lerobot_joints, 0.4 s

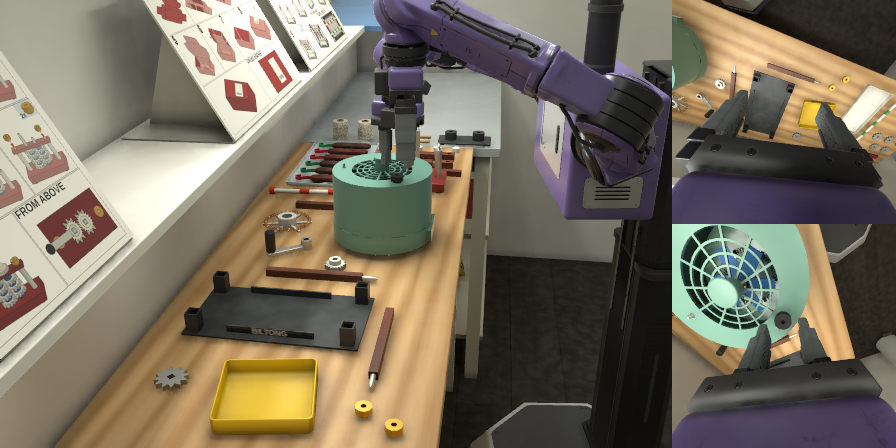R joints 111 5 89 81 72 116 153, 450 72 214, 0 0 -100, -90 44 0, 40. L joints 155 61 52 90 60 146 146, 443 385 352, 0 0 -100, 0 100 0, 94. Torso joints 728. Base. Camera 471 1472 704, 7 -91 -41, -100 -6 -3
{"right_j1.pos": 110.9, "right_j2.pos": 5.4, "right_j3.pos": 89.2, "right_j4.pos": 80.8, "right_j5.pos": 71.5, "right_j6.pos": 116.0, "right_j7.pos": 153.4, "right_grip.pos": 42, "left_j1.pos": 155.2, "left_j2.pos": 60.6, "left_j3.pos": 52.4, "left_j4.pos": 89.7, "left_j5.pos": 59.8, "left_j6.pos": 146.3, "left_j7.pos": 145.7, "left_grip.pos": 100, "t1.pos": 727.6, "forward.pos": 0.0, "left.pos": 0.0, "turn_left.pos": 0.0}

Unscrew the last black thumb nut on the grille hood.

{"right_j1.pos": 107.4, "right_j2.pos": 6.0, "right_j3.pos": 88.3, "right_j4.pos": 83.0, "right_j5.pos": 70.0, "right_j6.pos": 112.8, "right_j7.pos": 156.1, "right_grip.pos": 42, "left_j1.pos": 155.2, "left_j2.pos": 60.7, "left_j3.pos": 52.4, "left_j4.pos": 89.7, "left_j5.pos": 59.8, "left_j6.pos": 146.3, "left_j7.pos": 145.7, "left_grip.pos": 100, "t1.pos": 727.6, "forward.pos": 0.0, "left.pos": 0.0, "turn_left.pos": 0.0}
